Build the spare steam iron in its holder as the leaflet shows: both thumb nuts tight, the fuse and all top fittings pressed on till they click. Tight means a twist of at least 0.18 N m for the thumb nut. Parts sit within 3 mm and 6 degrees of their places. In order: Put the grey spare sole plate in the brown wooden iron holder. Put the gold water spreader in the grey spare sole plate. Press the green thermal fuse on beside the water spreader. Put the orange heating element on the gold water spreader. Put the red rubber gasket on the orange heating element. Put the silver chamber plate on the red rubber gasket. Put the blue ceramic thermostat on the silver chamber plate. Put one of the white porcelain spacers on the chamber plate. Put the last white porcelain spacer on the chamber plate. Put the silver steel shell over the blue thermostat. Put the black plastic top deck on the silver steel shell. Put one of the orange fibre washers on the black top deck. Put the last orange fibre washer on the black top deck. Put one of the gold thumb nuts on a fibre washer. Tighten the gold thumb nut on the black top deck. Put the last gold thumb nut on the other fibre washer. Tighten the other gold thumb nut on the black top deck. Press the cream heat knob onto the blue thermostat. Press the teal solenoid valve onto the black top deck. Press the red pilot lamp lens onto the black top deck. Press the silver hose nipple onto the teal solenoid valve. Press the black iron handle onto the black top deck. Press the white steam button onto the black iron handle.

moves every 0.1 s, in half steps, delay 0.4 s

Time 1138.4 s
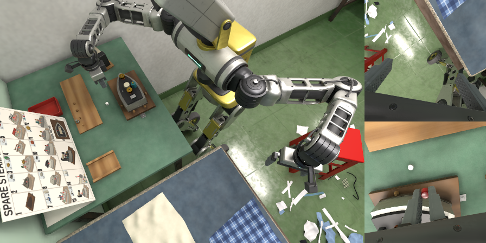C564 R409689385499600500446500584012e414648456 L585681291500600500404500529110e628644346

R510516496500500497500
hold
hold
hold
R500502500
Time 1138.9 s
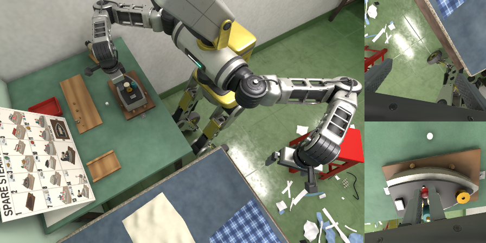C564 R427688381499600500444500583012e412648450 L585681291500600500404500529110e628644346

R500504500
R501508501
R501512501
R500512500
R497508500
R500506500
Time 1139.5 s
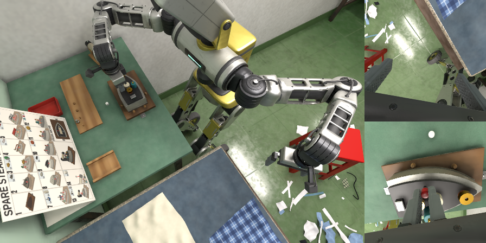C564 R428689381500600500444500583012e412648450 L585681291500600500404500529110e628644346

R500506500
R500506500
R500508500
R500508500
R500506500
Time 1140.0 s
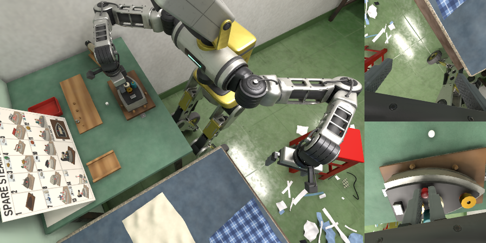C564 R428692381500600500444500583012e412649450 L585681291500600500404500529110e628644346

R500506500
R500508500
hold
hold
R500504500
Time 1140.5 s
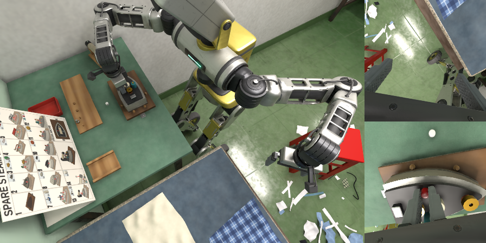C564 R428693381500600500444500583012e412650450 L585681291500600500404500529110e628644346

R500498500
hold
L500500500
hold
hold
hold
R500500500
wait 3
R500500500500500500514
R500500500500500500509
hold
R500490500
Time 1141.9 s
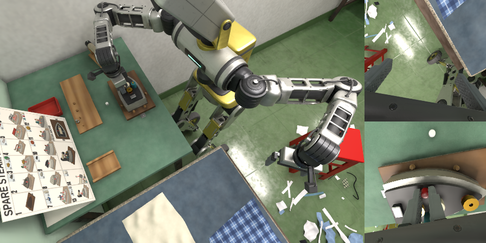C564 R428693381500600500444500583012e412650450 L585681291500600500404500529110e628644346

R500480500
R496472498
R490468495500498500500
R471476483500494500500
R449492471500490500500
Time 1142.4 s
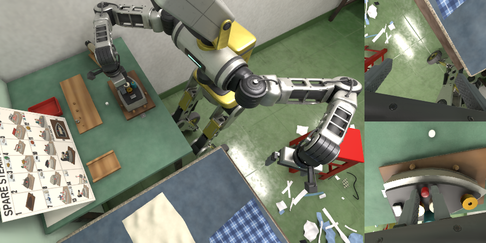C564 R428692381500600500444500583021e412650450 L585681291500600500404500529110e628644346

R426506457500486500500
R410516448500482500500
R403522443499482501500
R400524443500482503500
R399526442500480503500
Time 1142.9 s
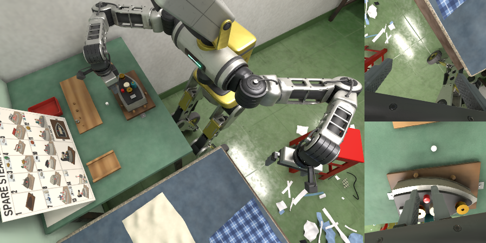C564 R419687376500600500440500580021e412648447 L585681291500600500404500529110e628644346

R399526442499480501500
R407524447499482501500
R417520452500484503500
R436516464500488503500
R457510475499492501500
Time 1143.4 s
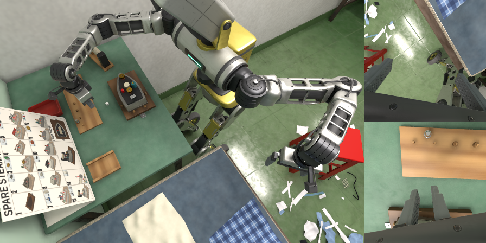C564 R395692362501600500428500569021e411649431 L585681291500600500404500529110e628644346

R476506486
hold
hold
hold
R500516500500500503505
